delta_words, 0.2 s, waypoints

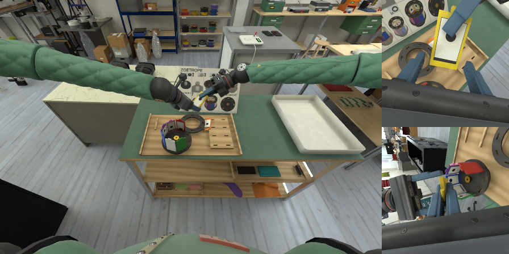R 55 440 587, -84 53 -10, 47 81 36, 5. L 10 461 550, 58 70 43, 59 1 -81, 71. Base. Head 0 48. Camera 745, 0 75 66, 100 0 0

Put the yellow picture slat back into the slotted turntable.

R right 0 close 5 L left 24 up 24 near 12 tipaway 0 B500500500 E500500
